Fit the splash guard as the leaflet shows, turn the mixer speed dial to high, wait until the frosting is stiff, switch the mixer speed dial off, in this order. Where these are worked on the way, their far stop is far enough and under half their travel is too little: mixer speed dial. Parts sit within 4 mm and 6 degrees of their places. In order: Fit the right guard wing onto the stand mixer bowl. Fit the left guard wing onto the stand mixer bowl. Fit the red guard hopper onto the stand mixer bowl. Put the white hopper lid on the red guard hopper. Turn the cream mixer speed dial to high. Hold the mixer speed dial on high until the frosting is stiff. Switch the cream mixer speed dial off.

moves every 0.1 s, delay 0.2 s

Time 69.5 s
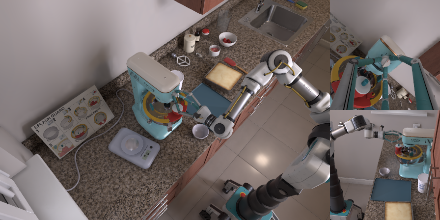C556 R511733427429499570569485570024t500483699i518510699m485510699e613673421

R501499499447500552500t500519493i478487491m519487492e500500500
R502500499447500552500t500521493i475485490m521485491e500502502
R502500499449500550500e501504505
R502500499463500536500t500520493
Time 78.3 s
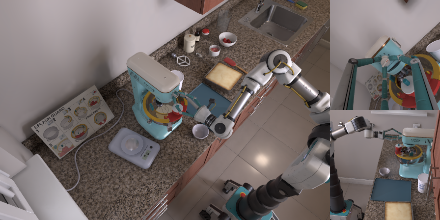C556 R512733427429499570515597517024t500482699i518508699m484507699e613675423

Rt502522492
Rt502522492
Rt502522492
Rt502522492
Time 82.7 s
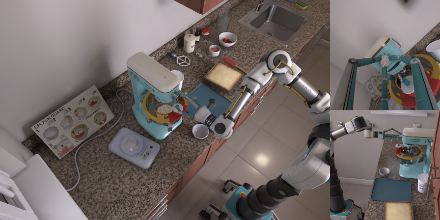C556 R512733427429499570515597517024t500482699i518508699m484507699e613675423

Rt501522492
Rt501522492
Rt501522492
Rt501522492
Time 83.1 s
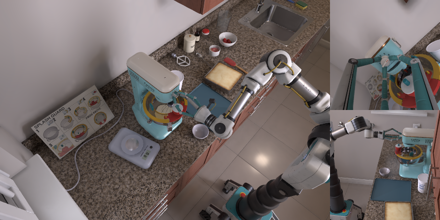C556 R512733427429499570515597517024t500482699i518508699m484507699e613675423

Rt501522492
Rt501522492
Rt501522492
Rt501522492
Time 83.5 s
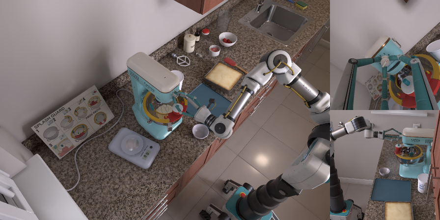C556 R512733427429499570515597517024t500482699i518508699m484507699e613675423

Rt501522492
Rt501522492
Rt501522492
Rt501522492
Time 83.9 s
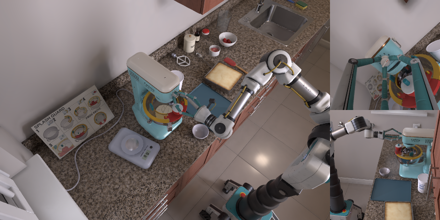C556 R512733427429499570515597517024t500482699i518508699m484507699e613675423

Rt501522492m514485494
Rt501522492
Rt501522492
Rt501522492
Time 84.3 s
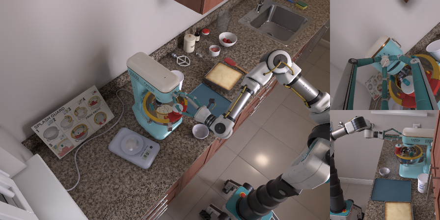C556 R512733427429499570515597517024t500482699i518508699m484507699e613675423

Rt501522492
Rt501522492
Rt501522492
Rt501522492
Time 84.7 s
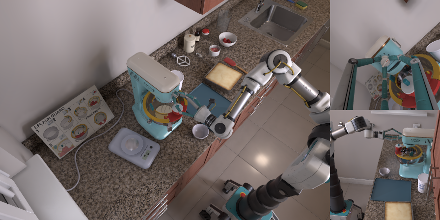C556 R512733427429499570515597517024t500482699i518508699m484507699e613675423

Rt501522492
Rt501522492
Rt501522492
Rt501522492
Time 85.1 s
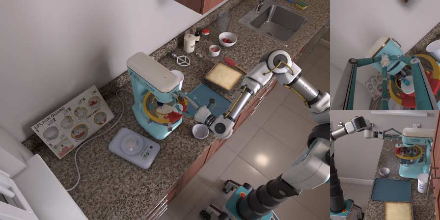C556 R512733427429499570515597517024t500482699i518508699m484507699e613675423

Rt501522492
Rt501522492
Rt501522492
Rt501522492
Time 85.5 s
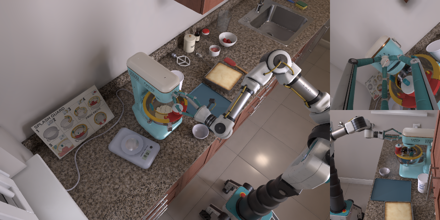C556 R512733427429499570515597517024t500482699i518508699m484507699e613675423

Rt501522492
Rt501522492
Rt501522492
Rt501522492
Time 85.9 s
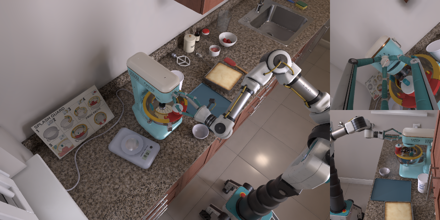C556 R512733427429499570515597517024t500482699i518508699m484507699e613675423

Rt501522492
Rt501522492
Rt501522492
Rt501522492
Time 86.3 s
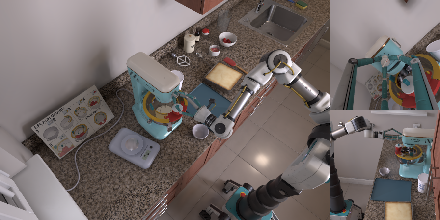C556 R512733427429499570515597517024t500482699i518508699m484507699e613675423

Rt501522492
Rt501522492
Rt501522492
Rt501522492
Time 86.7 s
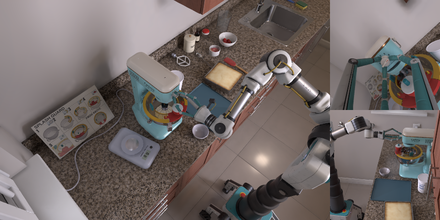C556 R512733427429499570515597517024t500482699i518508699m484507699e613675423

Rt501522492i478482490
Rt501522492
Rt501522492
Rt501522492m513486494
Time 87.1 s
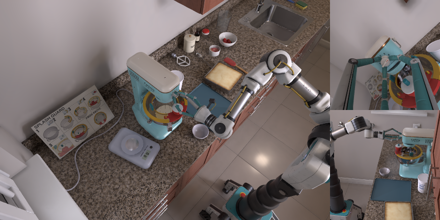C556 R512733427429499570515597517024t500482699i518508699m484507699e613675423

Rt501523492
Rt501523492
Rt501522492
Rt501522492
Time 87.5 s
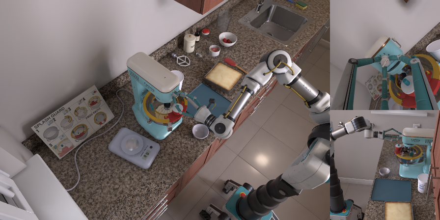C556 R512733427429499570515598517024t500482699i518508699m484507699e613675423

Rt501522492
Rt501523492
Rt501523492
Rt501523492
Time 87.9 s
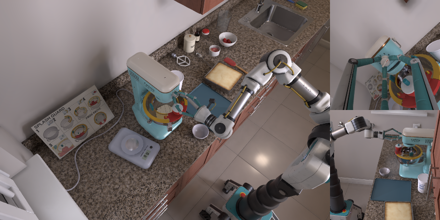C556 R512733427429499570515598517024t500482699i518508699m484507699e613675423

Rt501522492
Rt501522492
Rt501522492
Rt501523492
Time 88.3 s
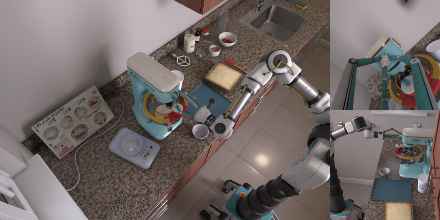C556 R512733427429499570515598517024t500482699i518508699m484507699e613675423

Rt501523492
Rt501523492
Rt501522492
Rt501522492
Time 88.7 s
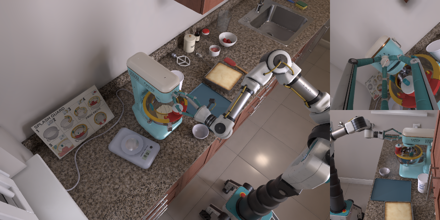C556 R512733427429499570515598517024t500482699i518508699m484507699e613675423

Rt501522492
Rt501523492
Rt501523492
Rt501523492
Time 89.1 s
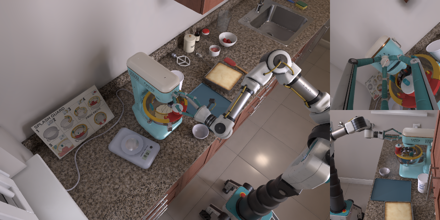C556 R512733427429499570515598517024t500482699i518508699m484507699e613675423

Rt501522492
Rt501522492
Rt501522492
Rt501523492
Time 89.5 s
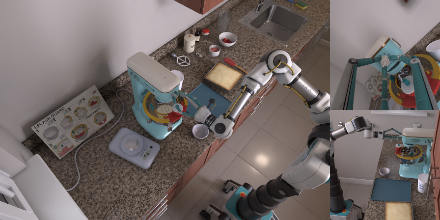C556 R512733427429499570515598517024t500482699i518508699m484507699e613675423

Rt501523492
Rt501523492
Rt501522492
Rt501522492
